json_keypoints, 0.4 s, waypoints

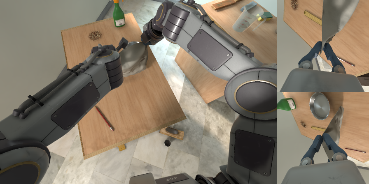R 583 -112 1124, 44 24 -87, -77 -40 -50, 1. L 512 57 1096, 51 11 -86, -77 -40 -50, 2. Base. Camera 215 -11 1503, 36 -7 -93, -19 -98 0
{"right": {"points": [529.9, -140.9, 1227.5, 590.6, -107.8, 1128.8, 574.5, -116.3, 1118.3]}, "left": {"points": [451.6, 43.9, 1198.9, 504.0, 53.1, 1090.8, 520.6, 61.7, 1101.7]}, "base": [0.0, 0.0, 0.000]}

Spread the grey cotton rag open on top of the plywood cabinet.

{"right": {"points": [539.8, -136.3, 1220.5, 603.0, -108.3, 1121.9, 586.8, -115.4, 1111.7]}, "left": {"points": [463.3, 37.1, 1219.8, 510.6, 57.5, 1110.9, 526.4, 64.5, 1120.9]}}
